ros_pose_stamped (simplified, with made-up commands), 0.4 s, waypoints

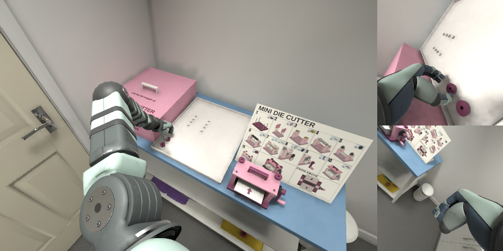R 392 -410 244, -1 0 -100, 94 35 -1, 0, tips 18 37 68, 15 38 104, 5 37 62, -9 34 56. L 367 633 45, 0 1 -100, -92 -39 0, 38, tips 13 -14 104, 20 -65 105, 5 -65 105, -9 -34 55. Base. Head 54 46. Camera 100 68 756, 41 57 -72, 81 -58 0
right_pose: {position: {x: 0.3924, y: -0.4103, z: 0.2440}, orientation: {x: -0.569, y: -0.822, z: 0.003, w: 0.002}}
right_gripper: {position: 0.0000}
right_thumb: {thumb_x: 0.0180, thumb_y: 0.0365, thumb_z: 0.0677}
right_index: {index_x: 0.0148, index_y: 0.0378, index_z: 0.1038}
right_middle: {middle_x: 0.0051, middle_y: 0.0368, middle_z: 0.0624}
right_ring: {ring_x: -0.0088, ring_y: 0.0339, ring_z: 0.0556}
left_pose: {position: {x: 0.3668, y: 0.6333, z: 0.0455}, orientation: {x: -0.833, y: 0.553, z: 0.004, w: 0.003}}
left_gripper: {position: 0.0382}
left_thumb: {thumb_x: 0.0130, thumb_y: -0.0141, thumb_z: 0.1042}
left_index: {index_x: 0.0197, index_y: -0.0647, index_z: 0.1054}
left_middle: {middle_x: 0.0048, middle_y: -0.0652, middle_z: 0.1047}
left_ring: {ring_x: -0.0087, ring_y: -0.0341, ring_z: 0.0552}
base: {forward: 0.0000, left: 0.0000, turn_left: 0.000}
head: {pan: 0.948, tilt: 0.799}

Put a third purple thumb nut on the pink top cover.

right_pose: {position: {x: 0.3926, y: -0.4108, z: 0.2437}, orientation: {x: -0.569, y: -0.822, z: 0.003, w: 0.002}}
right_thumb: {thumb_x: 0.0186, thumb_y: 0.0367, thumb_z: 0.0672}
right_index: {index_x: 0.0142, index_y: 0.0391, index_z: 0.1041}
right_middle: {middle_x: 0.0051, middle_y: 0.0368, middle_z: 0.0622}
right_ring: {ring_x: -0.0088, ring_y: 0.0339, ring_z: 0.0555}
left_pose: {position: {x: 0.3674, y: 0.6339, z: 0.0181}, orientation: {x: -0.833, y: 0.554, z: 0.003, w: 0.005}}
left_gripper: {position: 0.0380}
left_thumb: {thumb_x: 0.0129, thumb_y: -0.0137, thumb_z: 0.1042}
left_index: {index_x: 0.0198, index_y: -0.0645, index_z: 0.1054}
left_middle: {middle_x: 0.0048, middle_y: -0.0651, middle_z: 0.1047}
left_ring: {ring_x: -0.0087, ring_y: -0.0341, ring_z: 0.0553}
base: {forward: -0.0001, left: 0.0000, turn_left: 0.000}
head: {pan: 0.947, tilt: 0.799}
